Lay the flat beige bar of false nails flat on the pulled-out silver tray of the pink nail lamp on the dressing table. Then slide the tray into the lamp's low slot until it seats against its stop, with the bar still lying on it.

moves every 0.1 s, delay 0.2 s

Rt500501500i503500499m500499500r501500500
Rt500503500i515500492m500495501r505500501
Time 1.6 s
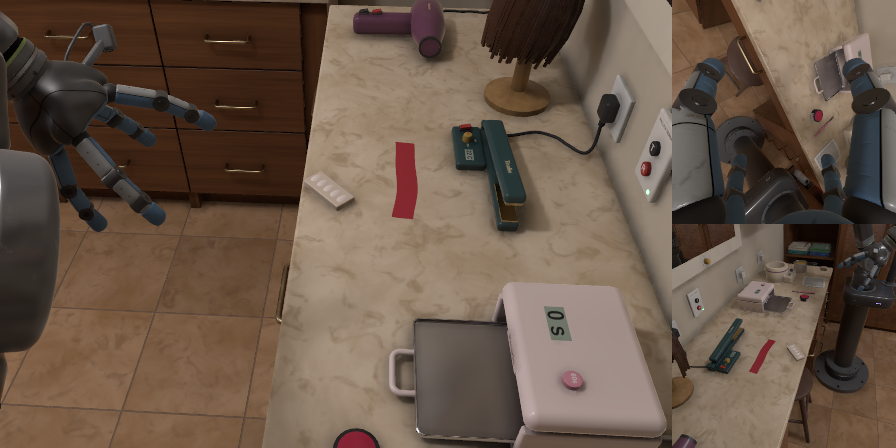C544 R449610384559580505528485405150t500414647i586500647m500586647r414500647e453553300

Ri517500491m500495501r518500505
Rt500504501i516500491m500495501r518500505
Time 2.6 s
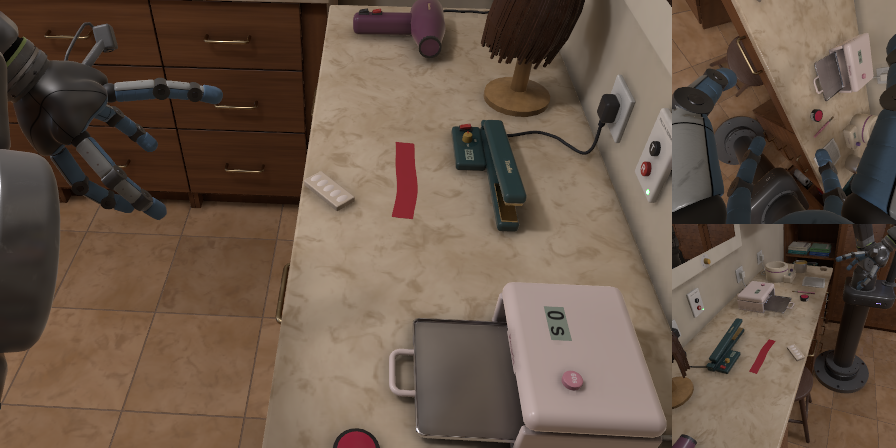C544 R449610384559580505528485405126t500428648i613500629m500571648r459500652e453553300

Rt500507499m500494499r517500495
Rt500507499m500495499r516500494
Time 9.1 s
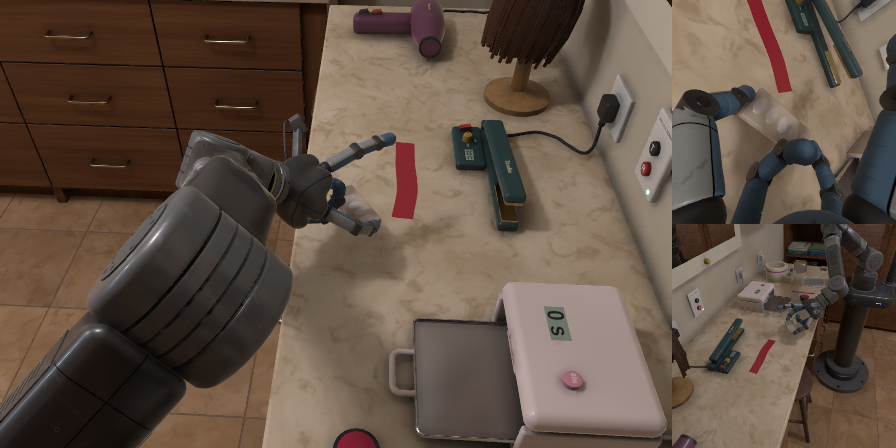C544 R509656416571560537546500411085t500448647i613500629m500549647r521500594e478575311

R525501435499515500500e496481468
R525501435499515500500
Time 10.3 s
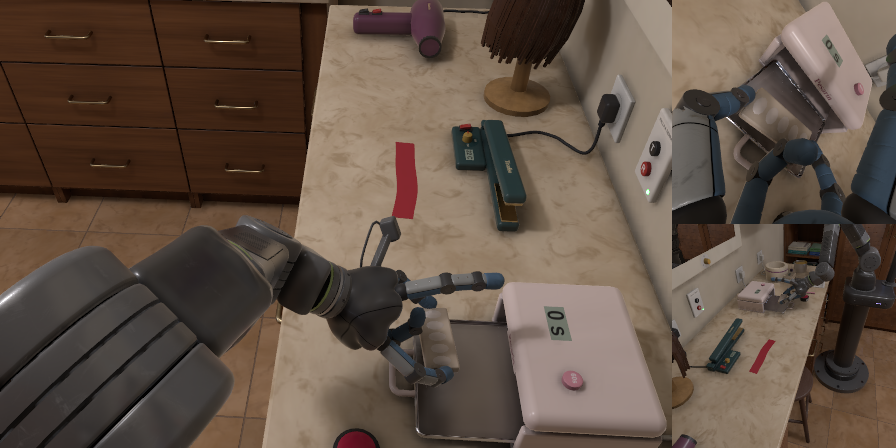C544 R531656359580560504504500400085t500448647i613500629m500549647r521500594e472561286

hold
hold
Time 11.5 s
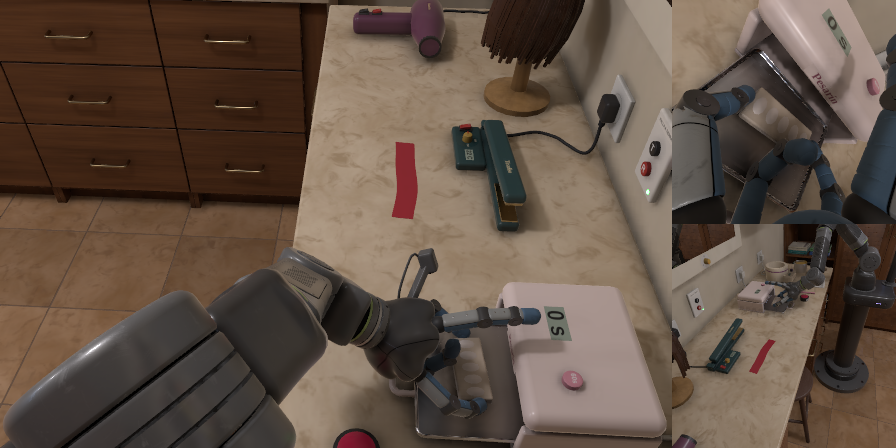C544 R541666356580560502503500400085t500448647i613500629m500549647r521500594e480569286

hold
hold
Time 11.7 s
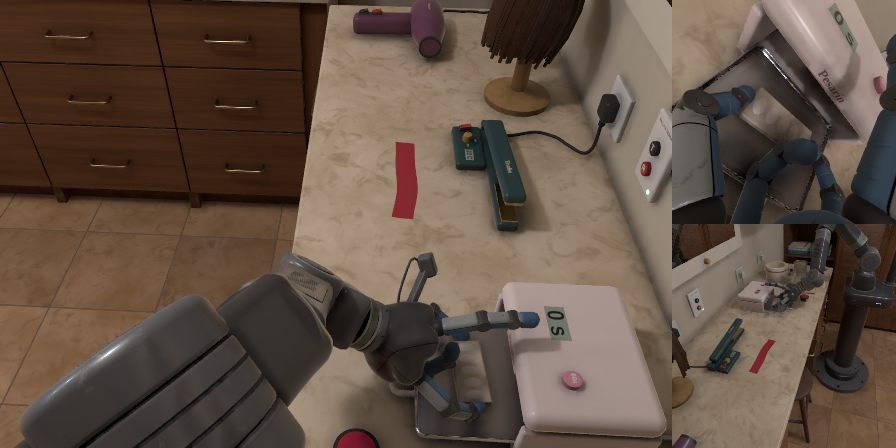C544 R541667356580560502503500400085t500448647i613500629m500549647r521500594e481569286

Rt500491500m500508500
Rt500484499m500515500
Rt500478498m500515500
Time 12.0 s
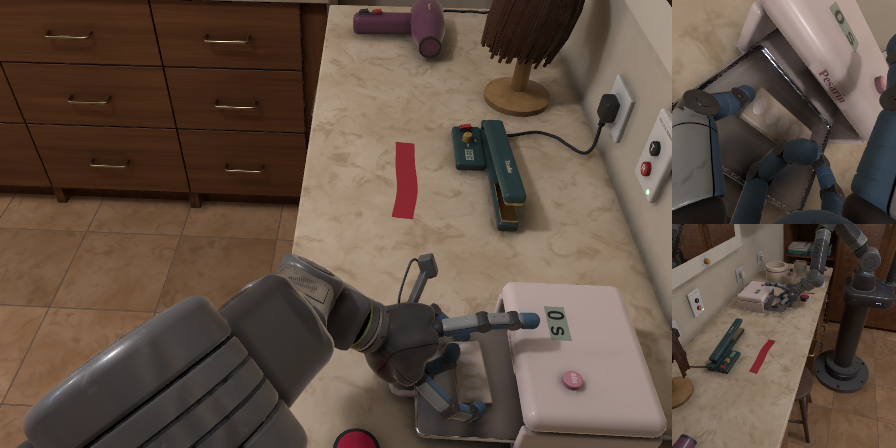C544 R541667356580560502503500400087t500447647i613500629m500550647r521500594e481569286

Rt500493499m500509499
Rt500505500m500500499
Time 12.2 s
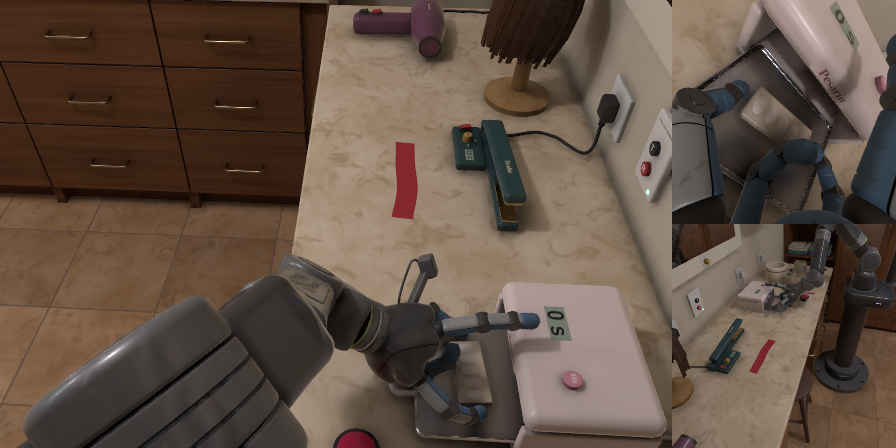C544 R541667356580560502503500400111t500434647i613500629m500561647r521500594e481569286

Rt500510501m500496500
Rt500508500
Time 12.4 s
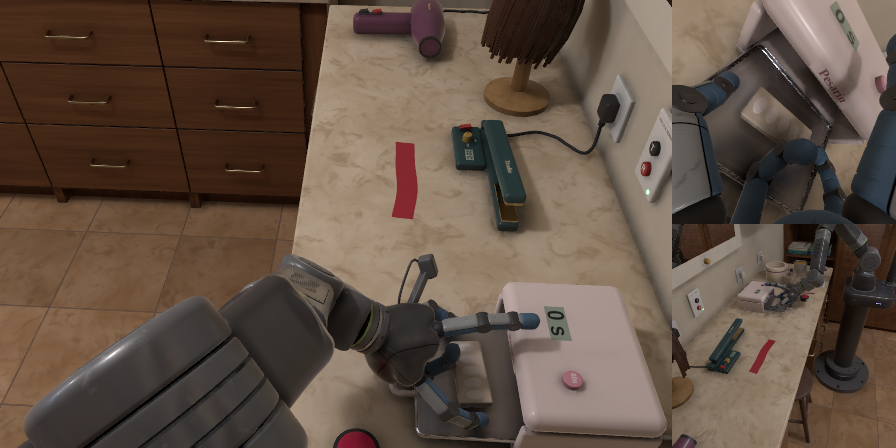C544 R541667356580560502503500400114t500433646i613500629m500563647r521500594e481569286

Rt500504500
hold
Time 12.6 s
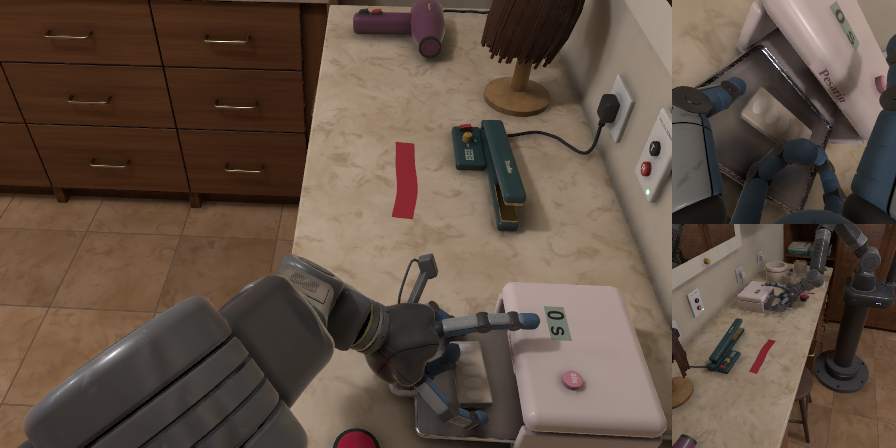C544 R541667356580560502503500400105t500439647i613500629m500560647r521500594e481569286

Rm500499500
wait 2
R495494500
R489488501500502500500
R477487502500503500500e487487505
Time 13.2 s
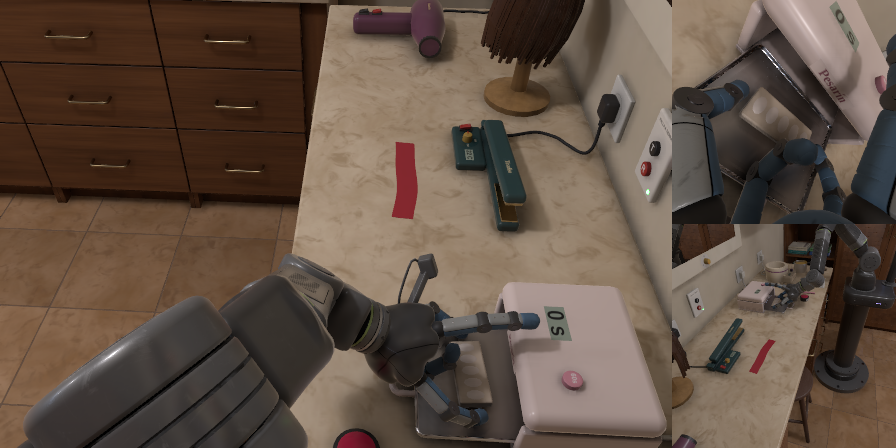C544 R541667356580560502503500400102t500441647i613500629m500559647r521500594e481569286

R467491503500504501500
R458496503500504501500
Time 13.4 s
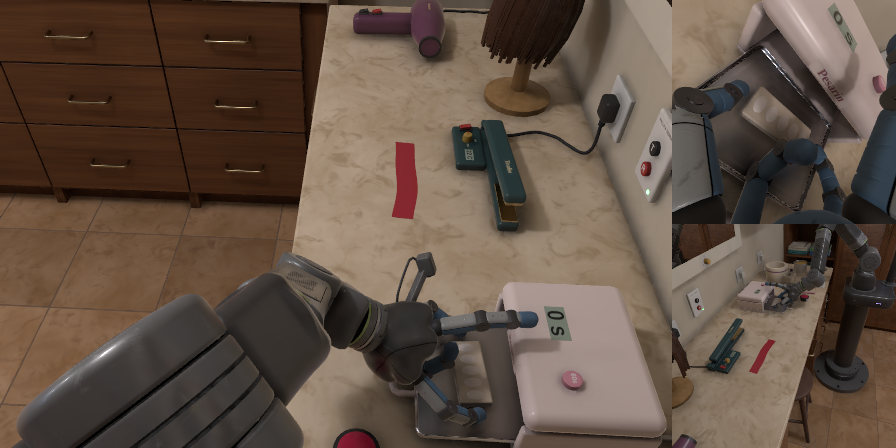C544 R539665356580560502502500400102t500441647i613500629m500559647r521500594e479567286

R456499503500505500500
R460503503499504500500
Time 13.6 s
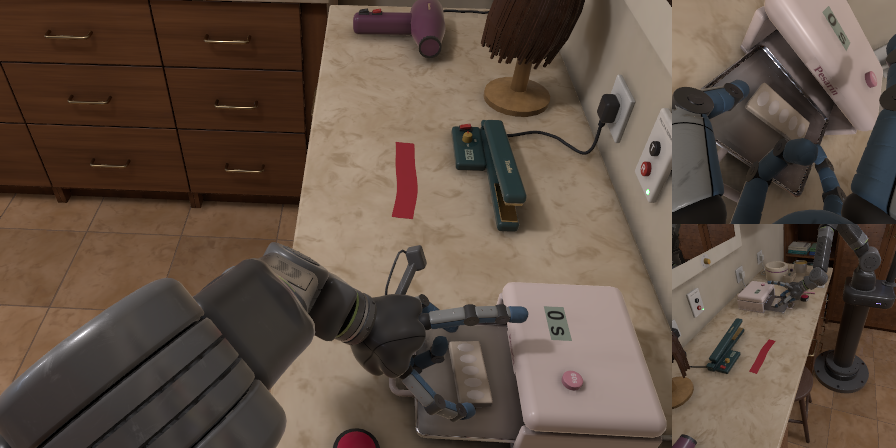C544 R534663357580561500500500400102t500441647i613500629m500559647r521500594e477566288

R469508503499504500500
R480514501
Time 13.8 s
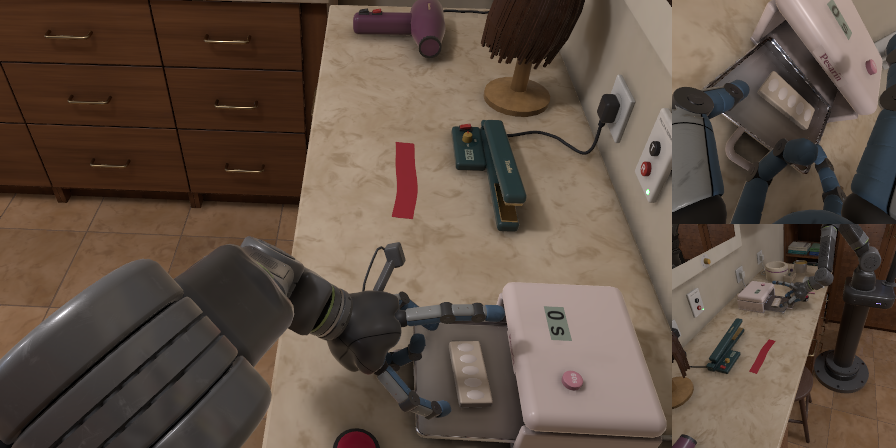C544 R527663357579561498497501400102t500441647i613500629m500559647r521500594e476565290

R490517501
R496514500
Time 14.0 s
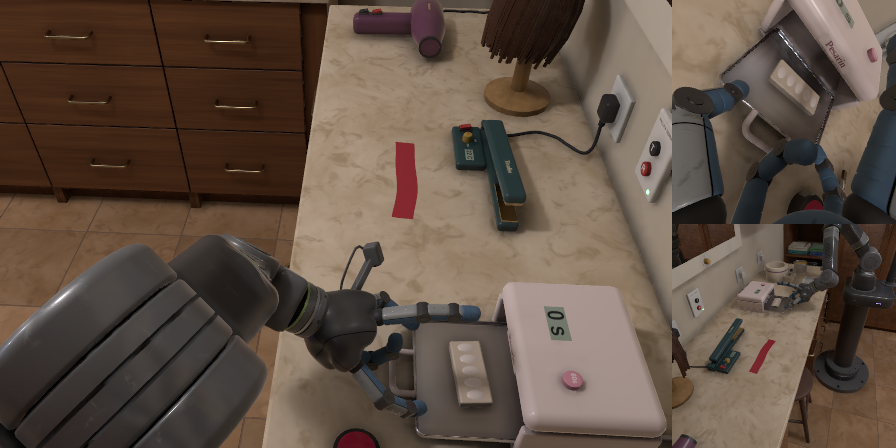C544 R522664358579561496495500400102t500441647i613500629m500559647r521500594e477566292

hold
hold
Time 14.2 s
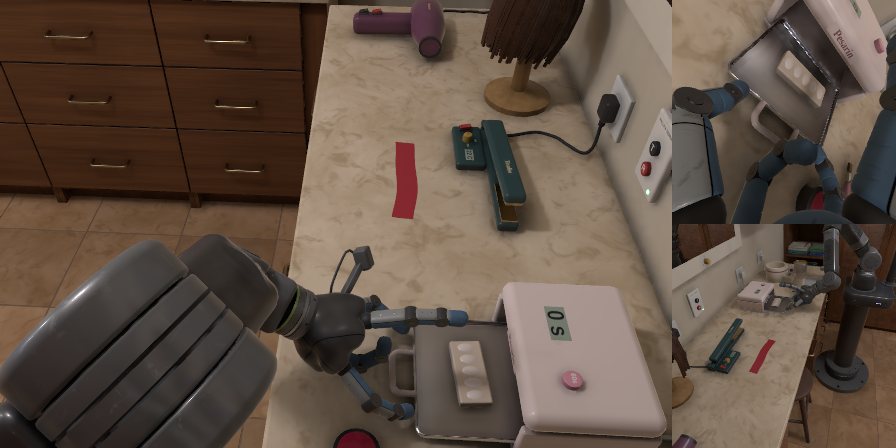C544 R520667358579561496495500400102t500441647i613500629m500559647r521500594e478568293

hold
hold
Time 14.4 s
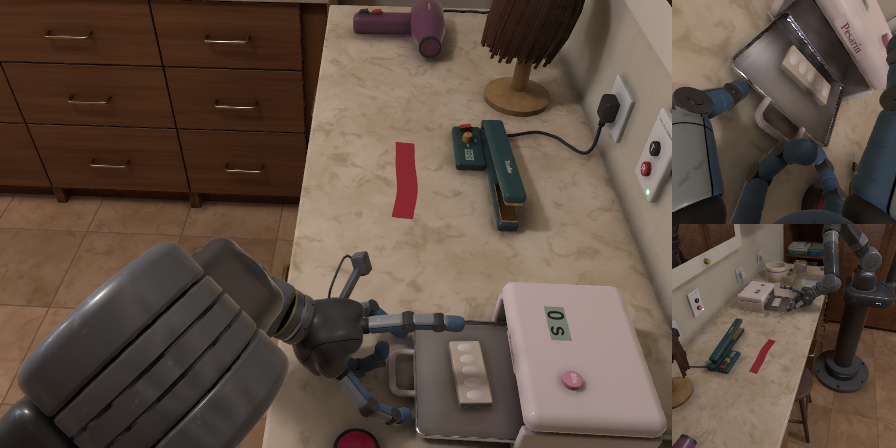C544 R520668358579561495495500400102t500441647i613500629m500559647r521500594e478568294

Rt500520500m500485500
hold
Rm500486500
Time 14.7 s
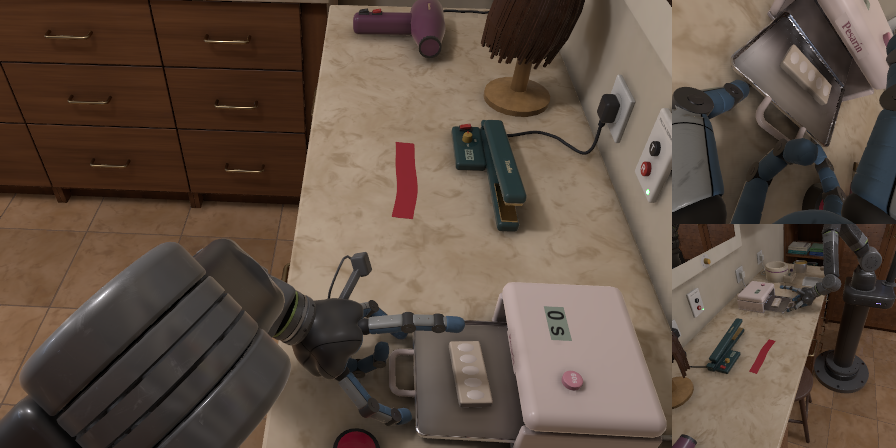C544 R520668358579561495495500400101t500442647i613500629m500559647r521500594e478568294

Rm500488500
Rt500503500m500488500
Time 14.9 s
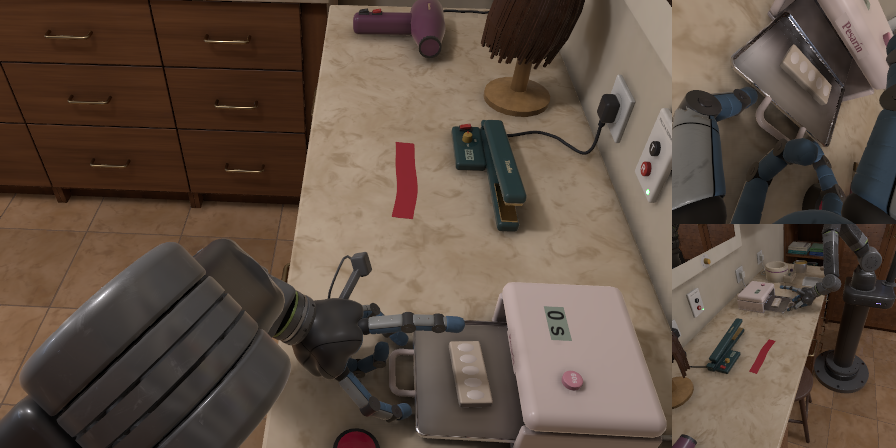C544 R520668358579561495495500400073t500458647i613500629m500547647r521500594e478568294

Rt500504500
Rt500505499m500492499
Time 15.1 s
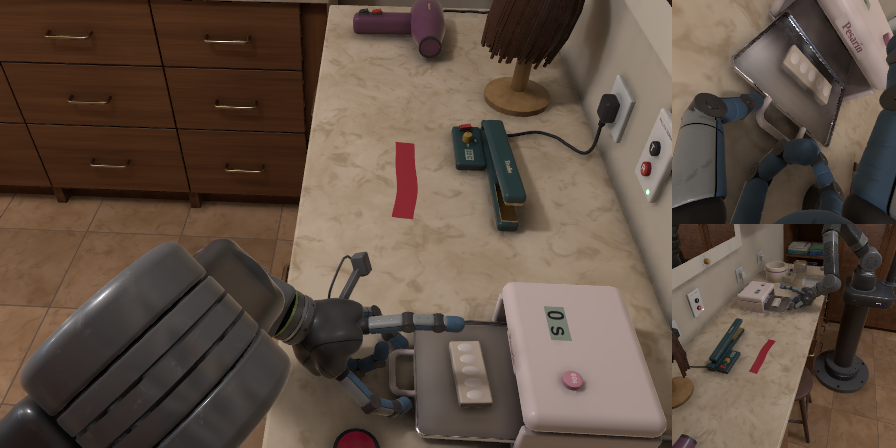C544 R520668358579561496495500400066t500459647i613500629m500541647r521500594e478568294

Rt500506498m499489498
Rt500507498m499485497
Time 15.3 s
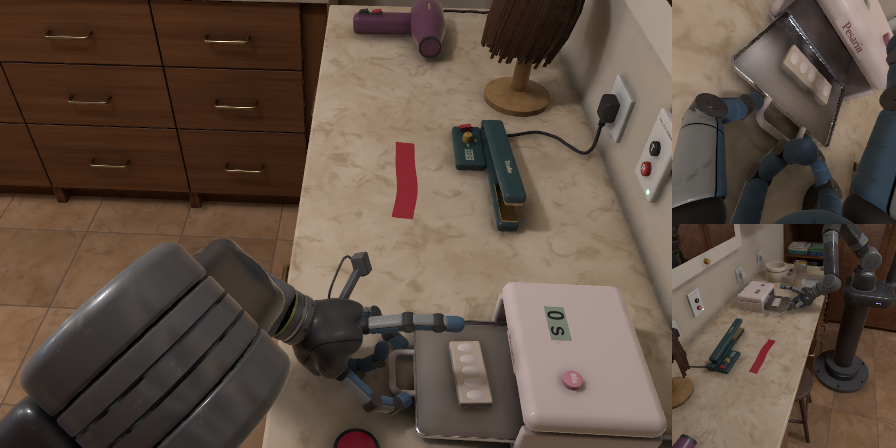C544 R520668358579561495494500400061t500460647i613500629m500537648r521500594e478568294

Rt500508497m499485496
Rt500509497m499484495
Rt500510497m499484495
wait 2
R501501500
R504502500
R511502500
R520502499e502502497
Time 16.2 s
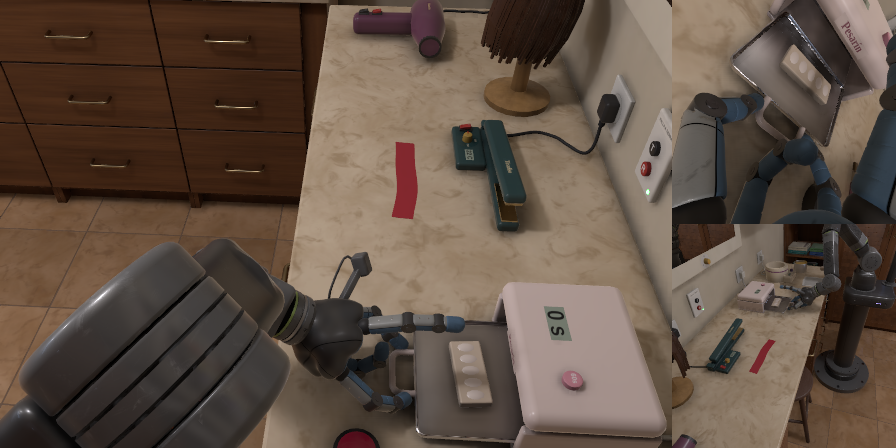C544 R520668358579561495494500400061t500460646i613500629m500537647r521500594e478568294

R530502499
R536502498
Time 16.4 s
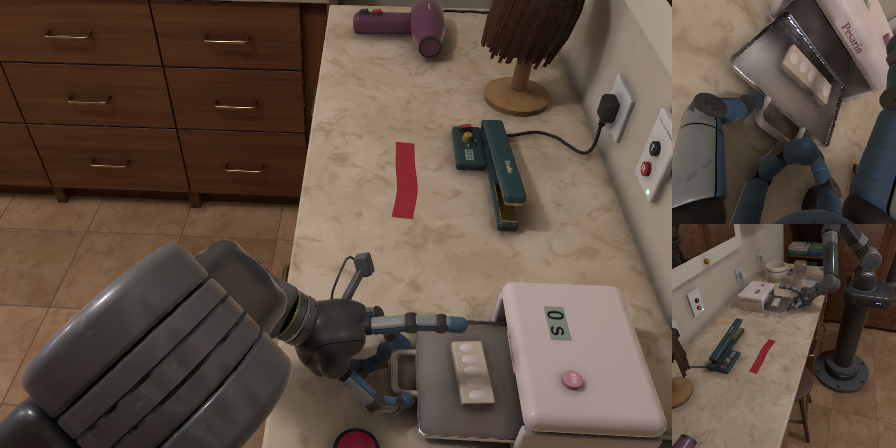C544 R522669357579561495494500400061t500460646i613500629m500537647r521500594e479569293

R540502498
R541502498
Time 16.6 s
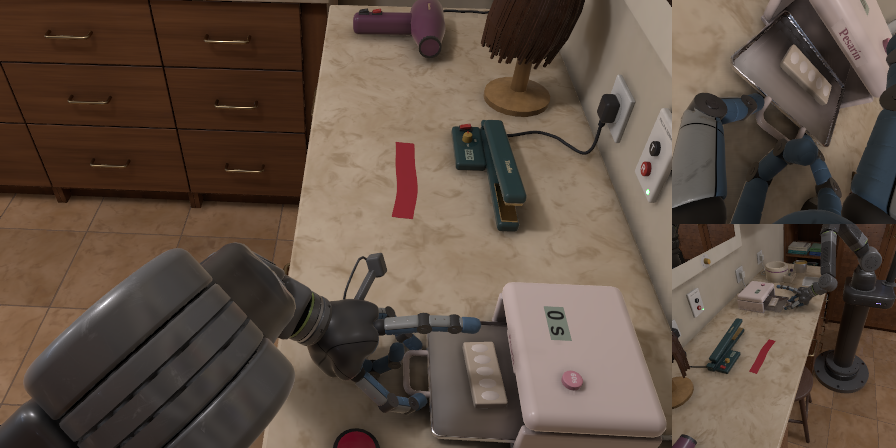C544 R528669357579561495494500400061t500460646i613500629m500537647r521500594e480569293

R541503498
R540503497
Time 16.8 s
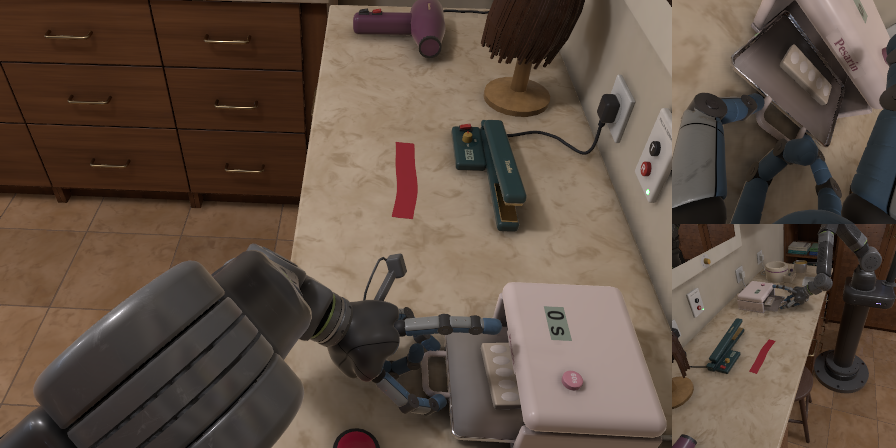C544 R534669357579561495494499400061t500461646i613500629m501537647r521500594e481570291

R534503498
R528503498
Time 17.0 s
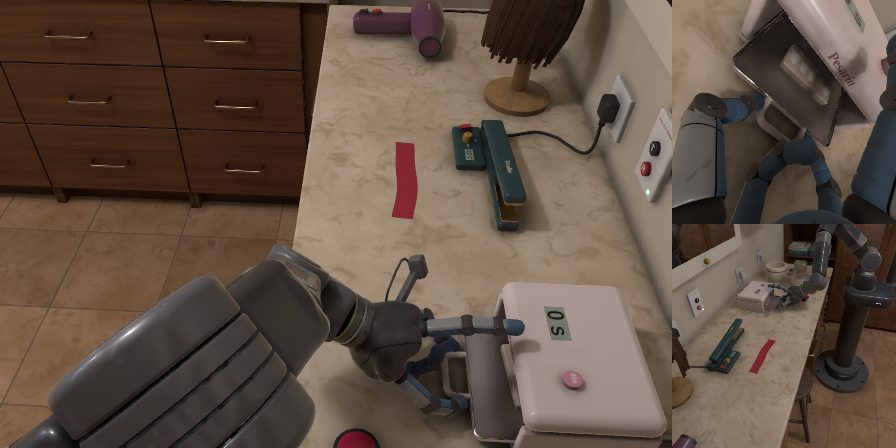C544 R540669357579561495494500400061t500461646i613500629m501538647r521500594e482572290

R521503499
R517503499
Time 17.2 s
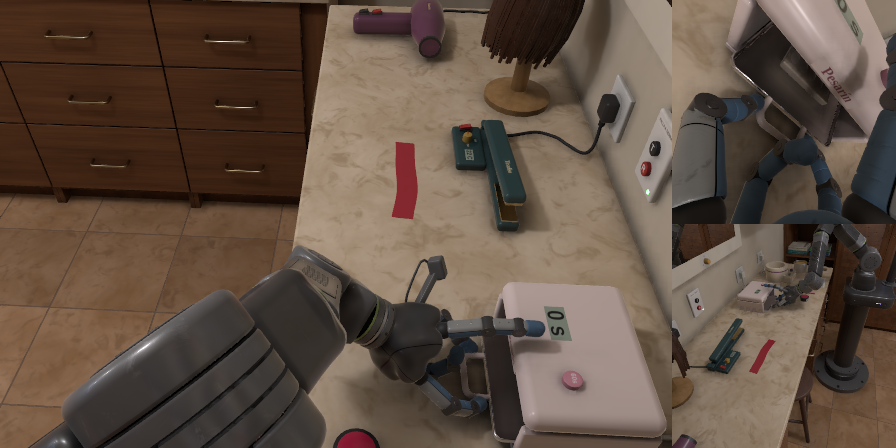C544 R545669356579561495494500400061t500461646i613500629m501538647r521500594e484573289

R512503500
hold
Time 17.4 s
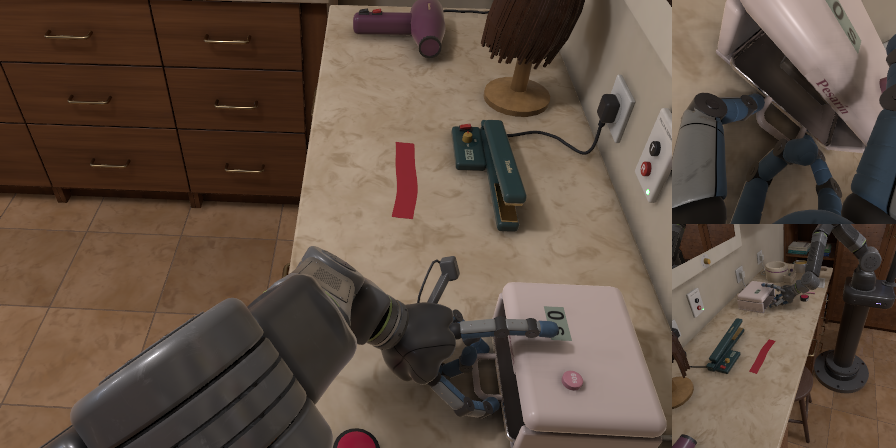C544 R547669356579560495494500400061t500460646i613500629m501537647r521500594e484574289

Rt500500501m499494499
Rm499491498
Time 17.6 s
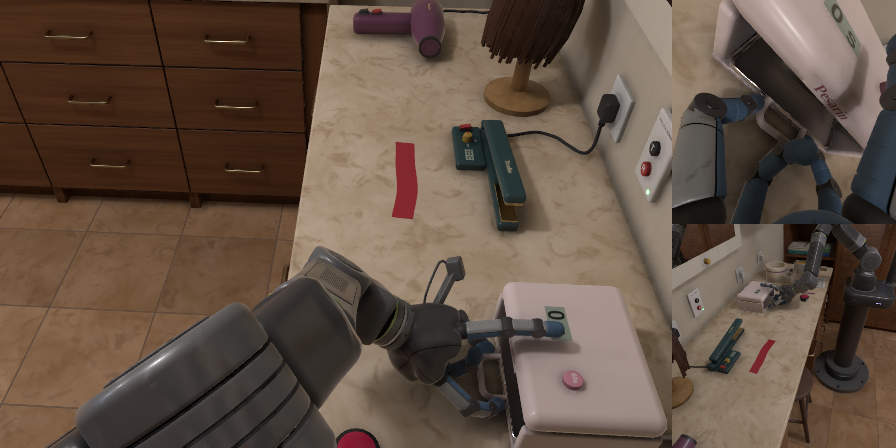C544 R548669356579561495494500400061t500461646i613500629m501538647r521500594e485574289

Rt500501502m498487498
Rt500504501m498486497
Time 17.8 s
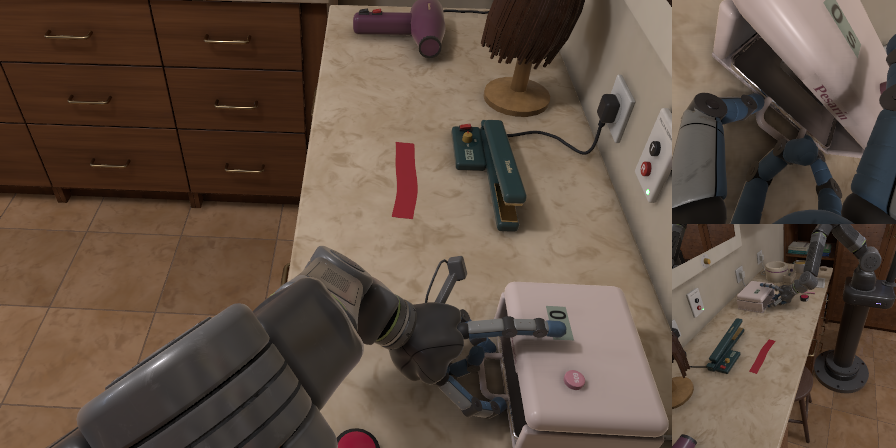C544 R549669356579561495494500400063t500459647i613500629m501538647r521500594e485574289

Rt500482500m499513501
Rt500479498m500514501
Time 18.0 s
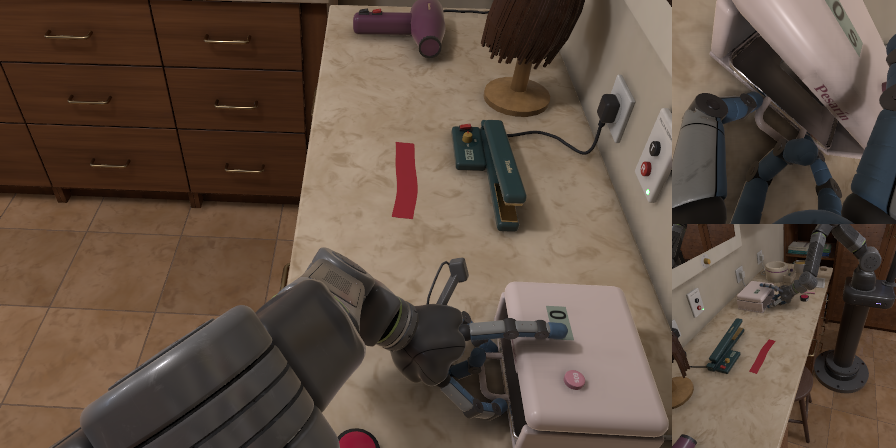C544 R549669356579561495494500400063t500458648i613500629m500536647r521500594e485574289

Rt500481497m500516501
Rt500494498m502514500
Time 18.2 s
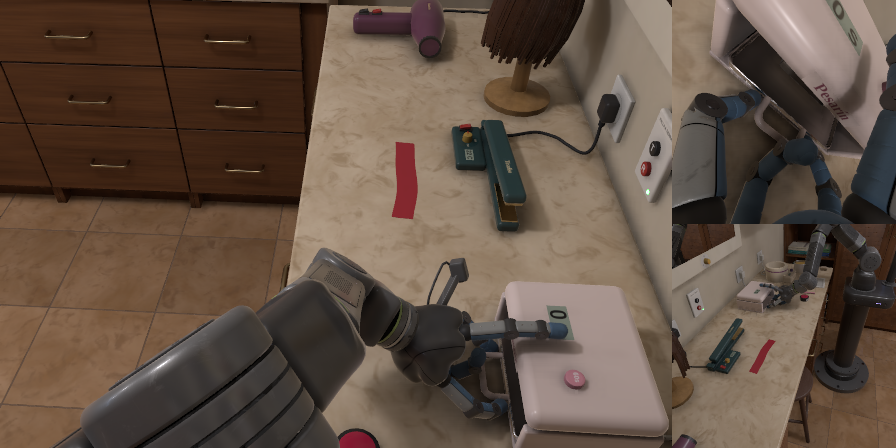C544 R549670356579561495495500400083t500445648i613500629m499544648r521500594e485574289

Rt500504500m503513499
Rt500506501m504512498
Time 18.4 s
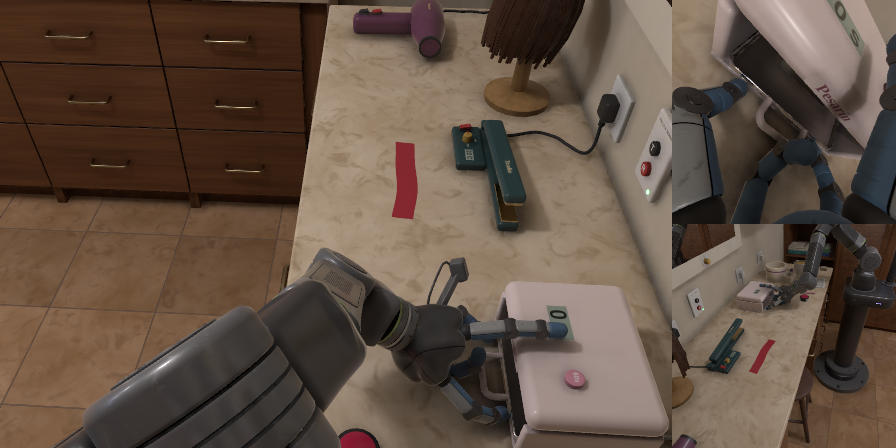C544 R549670356579561495495500400097t500438646i613500629m499551648r521500594e485575289

Rt500505501m505510498
Rt500503500m504504498
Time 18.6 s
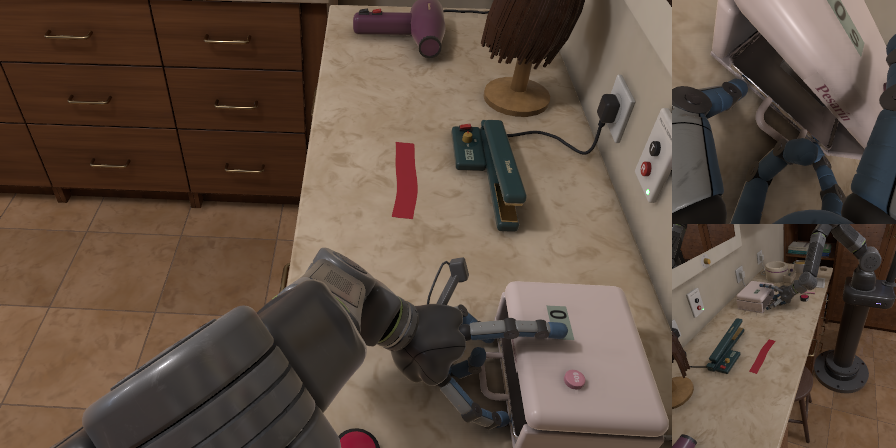C544 R549670356579561495494500400100t500442647i613500629m500558647r521500594e485575289

Rm503497499
Rt500501500m502489500
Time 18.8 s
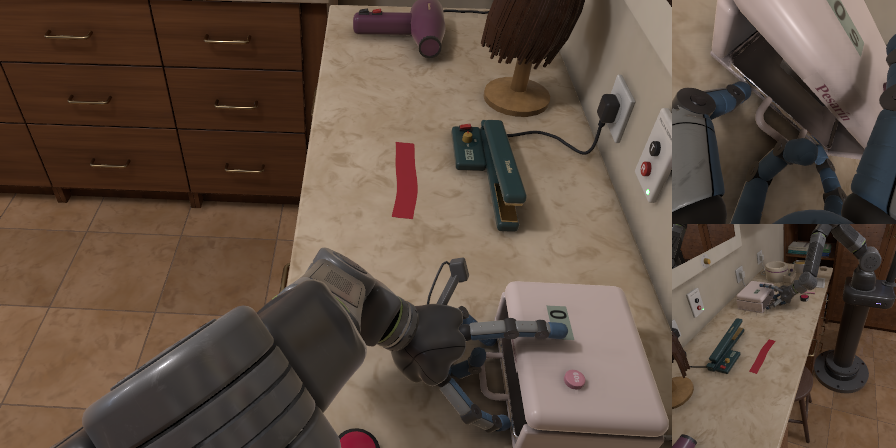C544 R549670356579561495494500400101t500444647i613500629m502562646r521500594e485575289

Rm500487501
R500500500m499489502
Rm498491502
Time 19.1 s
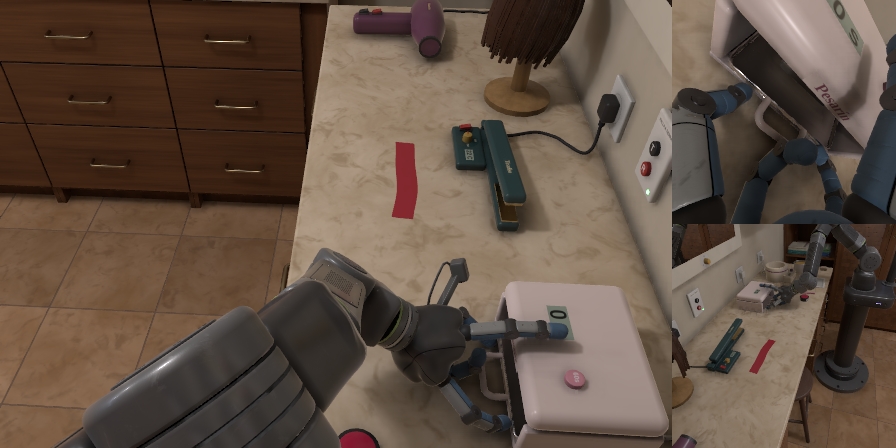C544 R549670356579561495494500400096t500445647i613500629m502557646r521500594e485574289

Rm497493503
Rm497496502
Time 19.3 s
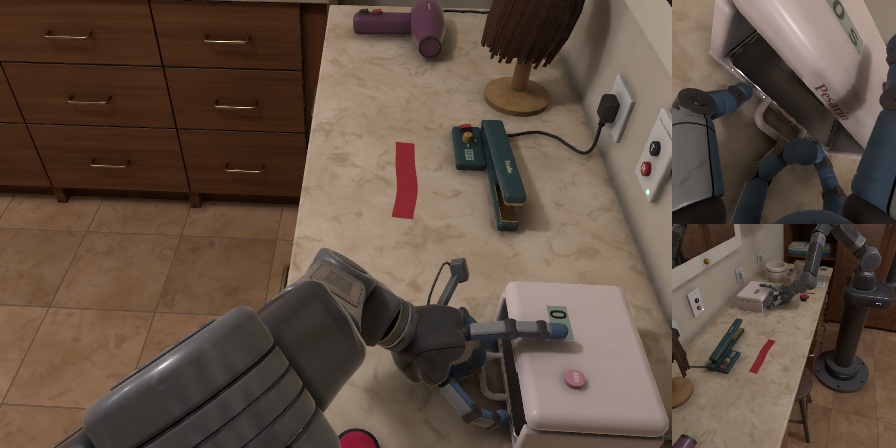C544 R549669356579561495494500400091t500445647i613500629m501552647r521500594e485574289

Rm499503501
R495497500m502509499
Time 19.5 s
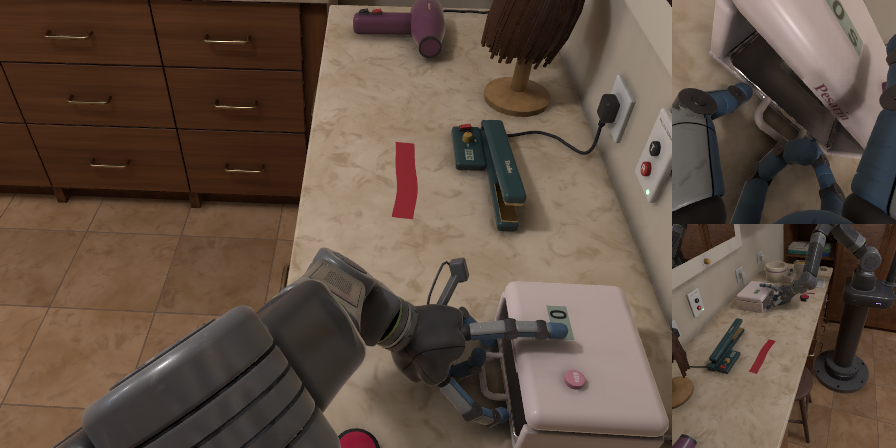C544 R549669356579561495494500400087t500445647i613500629m499548649r521500594e485574289

R486493501m504510498
R477485502m504508497
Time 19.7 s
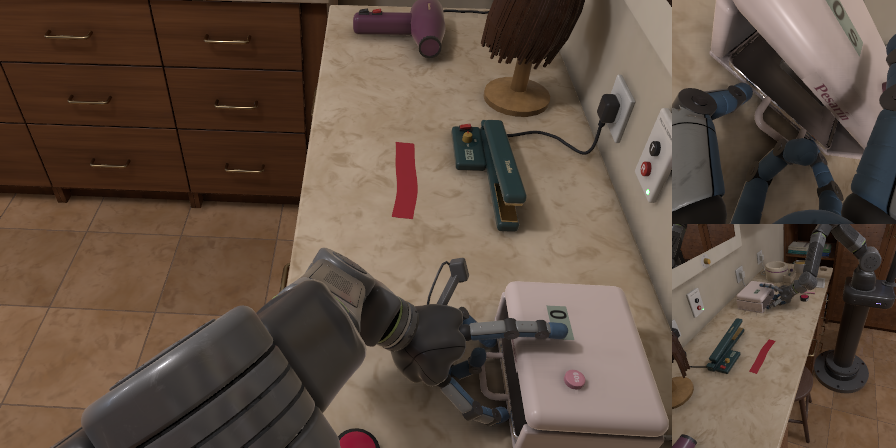C544 R549669356579561495494500400087t500445647i613500629m498548649r521500594e485574289

R471477503m501503498
R469467502m499500499
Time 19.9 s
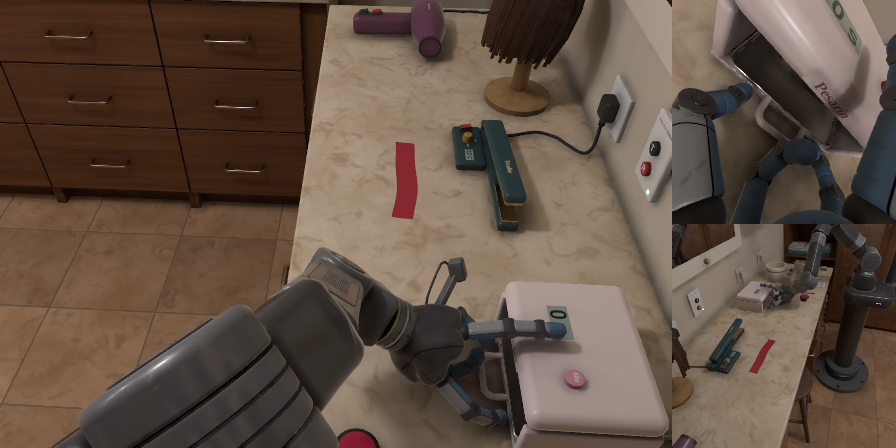C544 R547668356579561495495500400094t500445647i613500629m501555648r521500594e483573288

R469456502m498498500
R470448502
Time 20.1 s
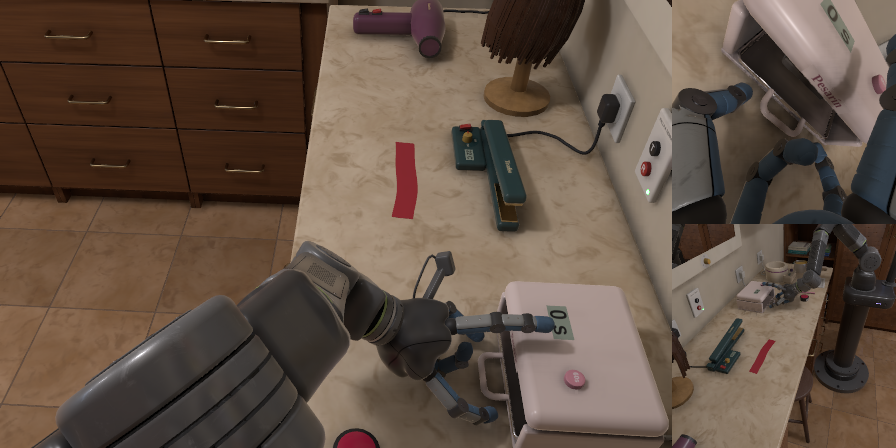C544 R542665357579561496495500400096t500445647i613500629m502557646r521500594e481569288

R470445502
R473449502
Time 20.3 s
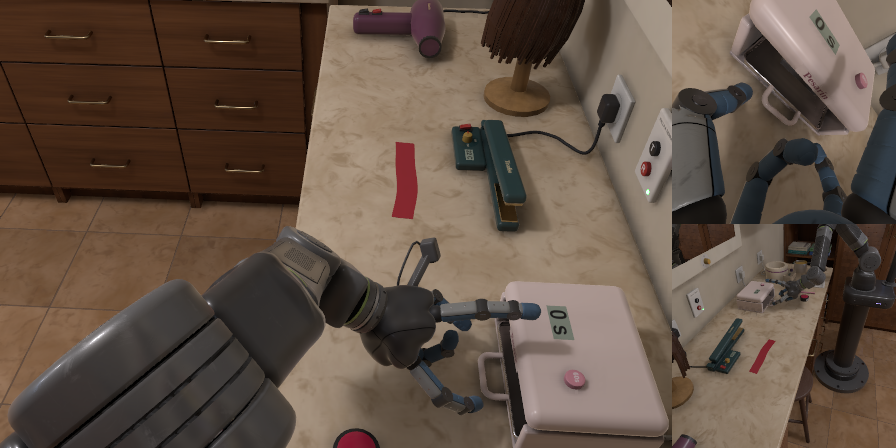C544 R537658357579561496495500400095t500445647i613500629m501556646r521500594e475564286

R478459502
R485472501
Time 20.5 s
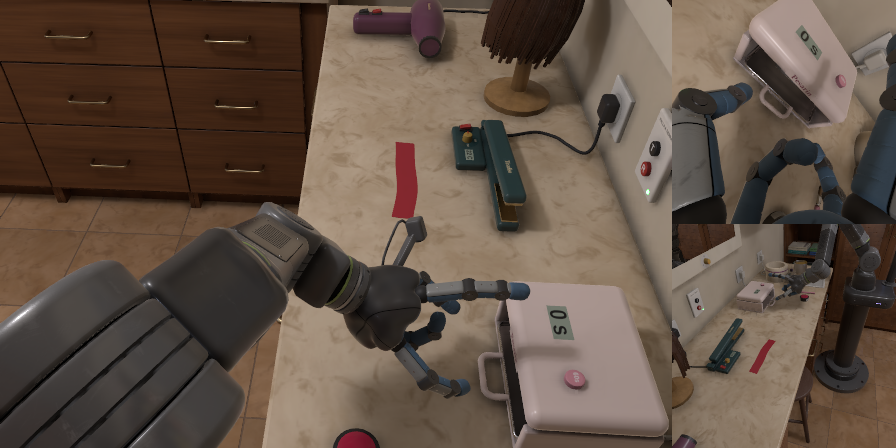C544 R533649357579561496495500400094t500445647i613500629m500555646r521500594e469559284

R492485500
hold
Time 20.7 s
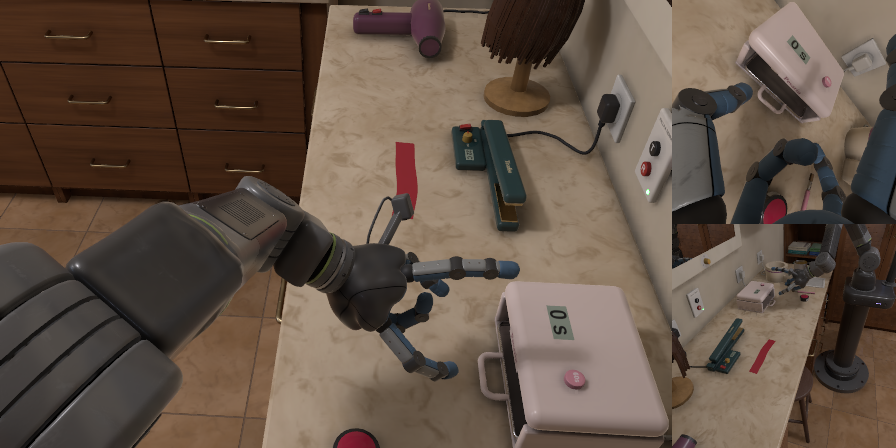C544 R529642357579561496495500400094t500445647i613500629m500555646r521500594e465556283

hold
hold
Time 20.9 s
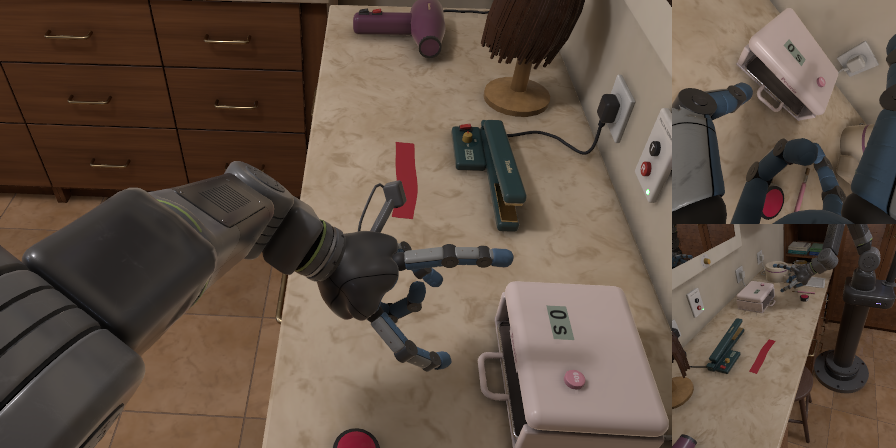C544 R528640357579561496495500400094t500445647i613500629m500555646r521500594e464555283

hold
hold
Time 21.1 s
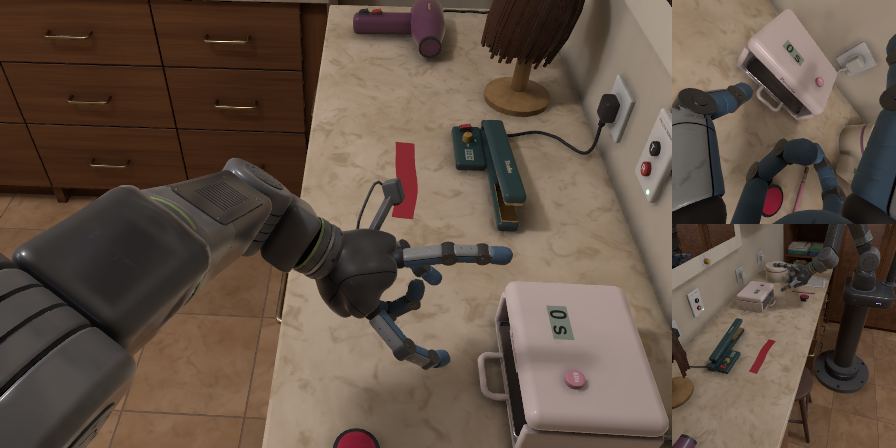C544 R528640357579561496495500400094t500445647i613500629m500555646r521500594e464555283

hold
hold
